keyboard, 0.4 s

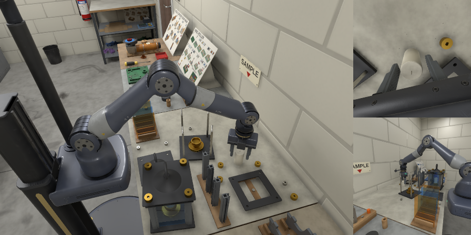R 230 749 656, 0 100 0, 95 0 -32, 55. Base. Camera 1652, -3 63 78, 100 5 0

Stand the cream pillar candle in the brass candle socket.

> x45
